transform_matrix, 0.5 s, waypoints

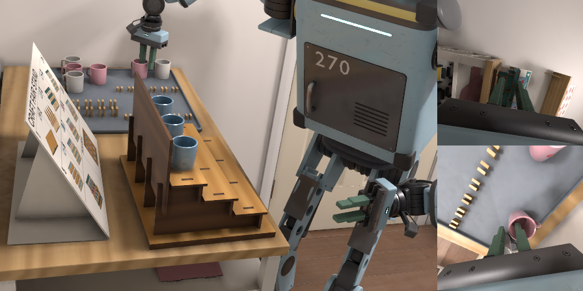R 23 -737 57, 1 -4 -100, 23 -97 5, 22. L 309 138 58, 90 -43 1, -1 0 100, 24. Base. Camera 1331 519 724, -72 -51 -46, -62 77 12
right matrix: 0.974 0.227 0.011 0.023 0.227 -0.973 -0.044 -0.737 0.001 0.045 -0.999 0.057; gripper: 0.022
left matrix: 0.432 -0.008 0.902 0.309 0.902 0.000 -0.432 0.138 0.003 1.000 0.007 0.058; gripper: 0.024
base: 0.000 0.000 0.000

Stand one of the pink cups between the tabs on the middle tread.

right matrix: 0.972 0.236 0.010 0.023 0.236 -0.971 -0.044 -0.737 0.000 0.045 -0.999 0.053; gripper: 0.000
left matrix: 0.432 -0.008 0.902 0.309 0.902 0.000 -0.432 0.138 0.003 1.000 0.008 0.058
